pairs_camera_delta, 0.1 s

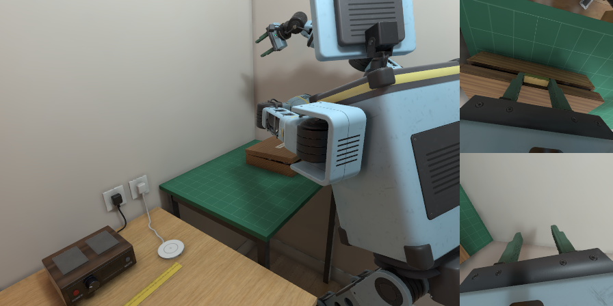R 149 -504 1245, -65 22 72, -37 -93 -6, 59. L 389 -21 1239, -9 85 51, -67 32 -66, 50. Base. Camera 1411, -6 -93 -37

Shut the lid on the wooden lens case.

R: position x=+0 y=+0 z=+0 | L: position x=+0 y=+6 z=+3 rotation rx=-1.3 ry=-0.7 rz=-0.8 grip=-10 | base forward=+0 left=+0 turn_left=+0.0
